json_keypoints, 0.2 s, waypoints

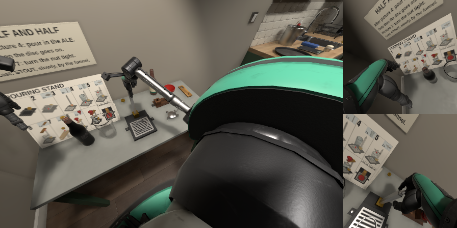R 571 -319 210, 2 2 -100, 94 -33 1, 21, tips 15 22 124, 15 72 125, 7 44 71, -10 40 65, -21 39 58. L 584 63 331, 0 0 -100, -100 0 0, 96, tips 15 12 123, 21 -106 124, 4 -106 125, -13 -107 122, -28 -104 102. Base. Head -50 47. Camera 74 -61 626, 40 -53 -75, -77 -64 4
{"right": {"points": [568.8, -321.4, 329.7, 551.8, -312.0, 209.5, 590.6, -325.6, 210.0], "thumb": [15.0, 21.5, 124.4], "index": [14.7, 71.6, 125.4], "middle": [6.6, 43.7, 70.6], "ring": [-9.9, 40.2, 64.9], "little": [-21.5, 39.1, 58.4]}, "left": {"points": [584.6, 62.5, 450.7, 526.2, 62.6, 330.9, 642.2, 62.6, 330.5], "thumb": [15.1, 12.0, 123.1], "index": [21.1, -105.7, 124.2], "middle": [4.0, -106.2, 125.3], "ring": [-12.5, -106.9, 121.6], "little": [-28.1, -104.4, 102.2]}, "base": [0.0, 0.0, 0.000], "head": [-0.878, 0.818]}

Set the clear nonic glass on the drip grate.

{"right": {"points": [568.3, -320.8, 344.7, 551.9, -312.0, 224.4, 590.5, -325.6, 225.1], "thumb": [15.0, 22.6, 124.3], "index": [15.1, 71.9, 125.1], "middle": [6.6, 43.6, 72.5], "ring": [-10.0, 40.3, 65.5], "little": [-21.5, 39.2, 59.5]}, "left": {"points": [583.6, 62.6, 449.8, 525.5, 62.4, 329.8, 641.5, 62.5, 329.7]}, "head": [-0.876, 0.817]}
